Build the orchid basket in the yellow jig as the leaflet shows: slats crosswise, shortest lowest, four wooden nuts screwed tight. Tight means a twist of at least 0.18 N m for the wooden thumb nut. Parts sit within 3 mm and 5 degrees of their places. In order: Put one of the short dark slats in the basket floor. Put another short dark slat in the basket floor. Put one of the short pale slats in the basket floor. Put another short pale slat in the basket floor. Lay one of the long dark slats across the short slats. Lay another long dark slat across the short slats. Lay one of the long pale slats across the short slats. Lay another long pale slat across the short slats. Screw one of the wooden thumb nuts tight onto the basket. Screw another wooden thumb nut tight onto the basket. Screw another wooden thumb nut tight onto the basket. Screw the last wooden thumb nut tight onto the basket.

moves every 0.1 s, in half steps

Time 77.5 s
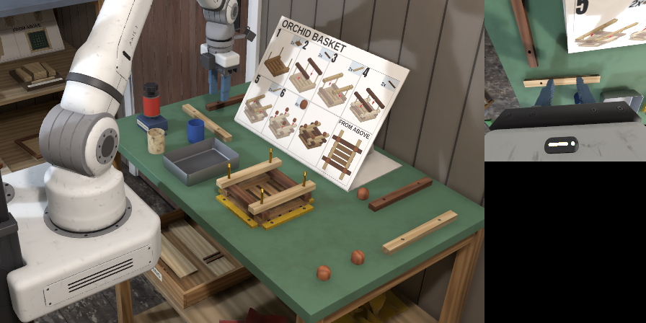C531 R493688636499600499559500419042e464575567

R539516623502502498500
R544520615
R543526601
R537530573
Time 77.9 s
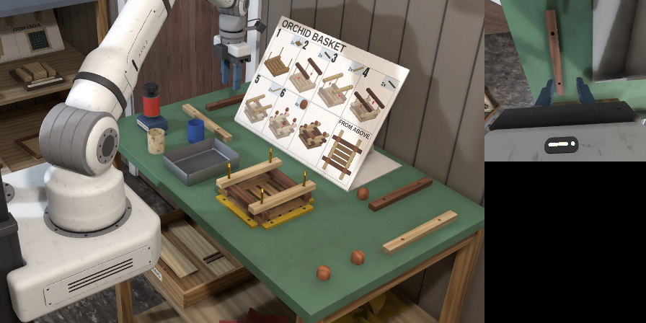C531 R500692658500600499559499419042e469595582

R526528544
R514516519
R505506506
hold
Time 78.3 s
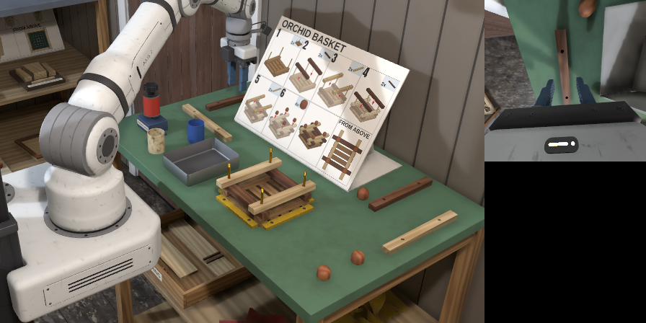C531 R504696666500600500559500419042e471604586

hold
R496520500
R494540499
R494550499
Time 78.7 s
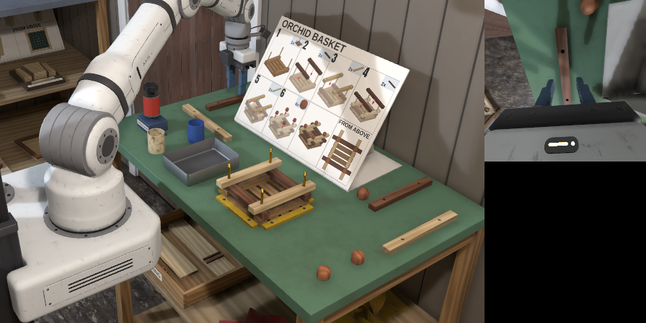C531 R503700666500600500559500419042e471605587

R498544498500502500460
R500530498500502500460
R500516500500500500460
R500504500500500500461
